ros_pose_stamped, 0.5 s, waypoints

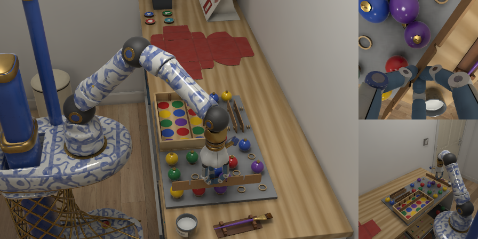R 487 -292 102, 0 0 -100, 5 -100 0, 1, tips 0 -9 146, 6 5 145, -6 5 146. Base. Camera 254 -1313 1191, 9 77 -63, 99 -12 0
pose: {position: {x: 0.4866, y: -0.2921, z: 0.1025}, orientation: {x: -1.000, y: -0.027, z: -0.002, w: 0.001}}
gripper: {position: 0.0007}
thumb: {thumb_x: 0.0000, thumb_y: -0.0088, thumb_z: 0.1463}
index: {index_x: 0.0065, index_y: 0.0055, index_z: 0.1448}
middle: {middle_x: -0.0059, middle_y: 0.0050, middle_z: 0.1457}
base: {forward: 0.0000, left: 0.0000, turn_left: 0.000}

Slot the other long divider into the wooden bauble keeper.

pose: {position: {x: 0.4587, y: -0.1542, z: 0.1220}, orientation: {x: -0.958, y: -0.288, z: 0.009, w: 0.002}}
gripper: {position: 0.0000}
thumb: {thumb_x: 0.0000, thumb_y: 0.0024, thumb_z: 0.1402}
index: {index_x: -0.0010, index_y: -0.0030, index_z: 0.1389}
middle: {middle_x: 0.0041, middle_y: -0.0038, middle_z: 0.1387}
base: {forward: -0.0001, left: 0.0000, turn_left: 0.000}
